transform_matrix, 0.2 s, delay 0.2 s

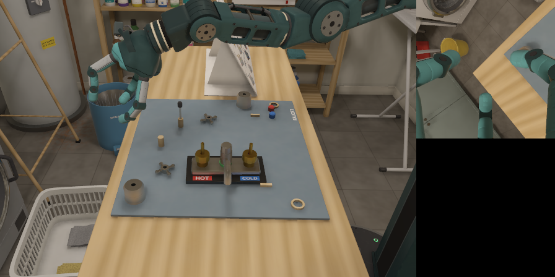R 732 416 283, 47 21 -86, -78 -35 -52, 67, tips 0 -42 153, 36 21 153, -36 21 152. Base. Camera 390 1001 680, 19 -78 -60, -97 -25 1
matrix: 0.411 -0.780 0.471 0.732 -0.911 -0.354 0.210 0.416 0.003 -0.516 -0.856 0.283; gripper: 0.067; thumb: 0.000 -0.042 0.153; index: 0.036 0.021 0.153; middle: -0.036 0.021 0.152
base: 0.000 0.000 0.000

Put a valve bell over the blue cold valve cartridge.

matrix: 0.411 -0.780 0.472 0.732 -0.911 -0.353 0.211 0.416 0.003 -0.517 -0.856 0.242; middle: -0.036 0.021 0.153
